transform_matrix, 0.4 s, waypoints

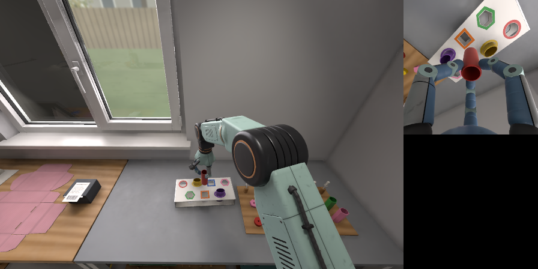R 563 217 201, -1 0 -100, 92 39 -1, 29, tips 0 -22 146, 21 12 146, -19 10 147. Base. Camera 57 213 799, 81 3 -58, 4 -100 0
matrix: -0.392 0.920 -0.010 0.563 0.920 0.392 0.002 0.217 0.006 -0.008 -1.000 0.201; gripper: 0.029; thumb: 0.000 -0.022 0.146; index: 0.021 0.012 0.146; middle: -0.019 0.010 0.147
base: 0.000 0.000 0.000

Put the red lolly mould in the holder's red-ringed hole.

matrix: -0.393 0.920 -0.006 0.590 0.920 0.393 0.008 0.311 0.010 -0.002 -1.000 0.186; gripper: 0.015; thumb: 0.000 -0.014 0.143; index: 0.012 0.006 0.142; middle: -0.009 0.004 0.141
